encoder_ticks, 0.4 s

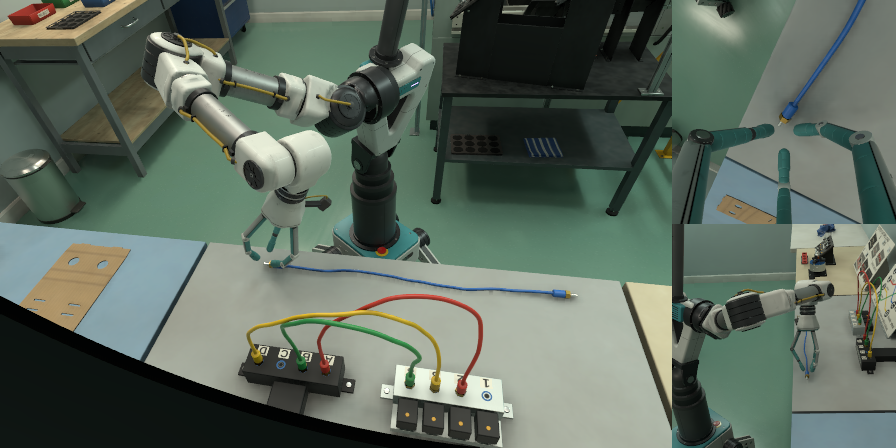R joints 52 129 -41 120 -76 97 -126, 234 -544 48, -32 -25 -91, 63 -78 0, 28, tips 0 -20 199, 17 10 199, -18 10 199. Torso joints 164. Base. Camera 814 -771 712, -58 42 -70, 65 76 -8
2639,3520,1580,3419,1182,3150,613,28,0,-20,199,17,10,199,-18,10,199,164,0,0,2048

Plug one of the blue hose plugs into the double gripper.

2612,3490,1589,3435,1166,3135,668,26,0,-19,199,17,9,199,-17,9,199,164,0,0,2048
